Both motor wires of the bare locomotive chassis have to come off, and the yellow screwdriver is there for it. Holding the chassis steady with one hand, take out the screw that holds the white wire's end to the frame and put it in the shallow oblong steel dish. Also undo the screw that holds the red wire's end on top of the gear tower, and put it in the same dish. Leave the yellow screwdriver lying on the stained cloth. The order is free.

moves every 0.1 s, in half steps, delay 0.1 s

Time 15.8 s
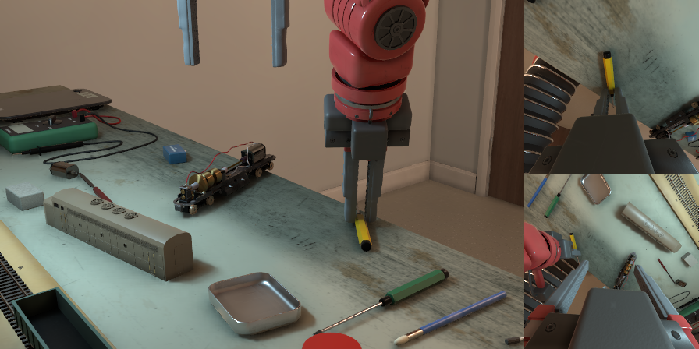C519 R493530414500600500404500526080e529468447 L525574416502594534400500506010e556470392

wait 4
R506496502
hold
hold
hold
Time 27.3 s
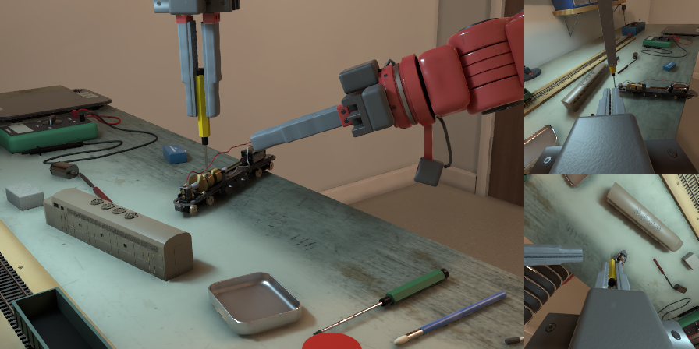C519 R482545423500600500403500523010e523477451 L498551416409534525529505596000e601527426

R461498533e452480539 L503498528463528514500
R478498521500496500500 L501498528462528516500
L502496530462528516500
L502498530462528516500
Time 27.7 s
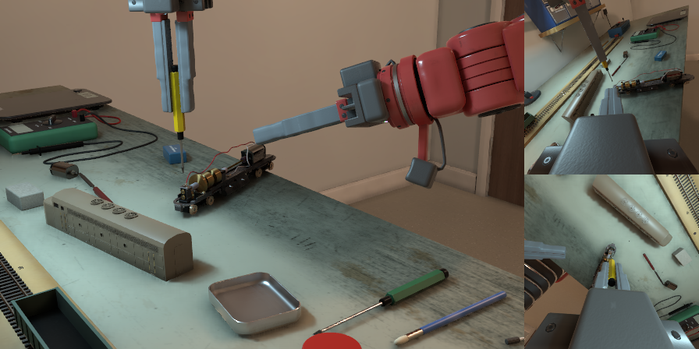C519 R476545428500600500402500521010e515474458 L498551422411532533543530585000e603528423

R504498501 L503498528462528516500
L502498530460528515500
L503498528460526515500
L502498530460526515500
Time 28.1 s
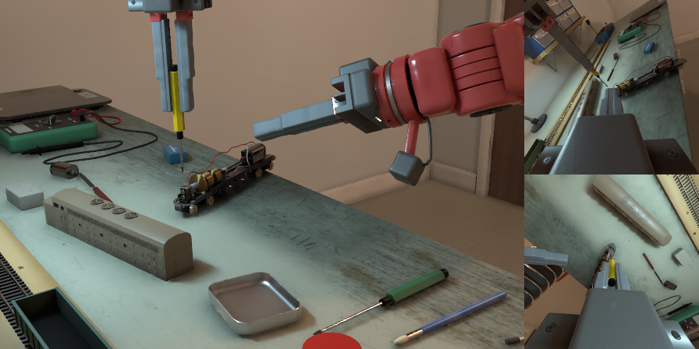C519 R476545428500600500402500521010e515474458 L498551426414533539551549571000e602528421

L502500530462528516500
L504500531462528516500
L503500528462528516500
L502498530460528515500
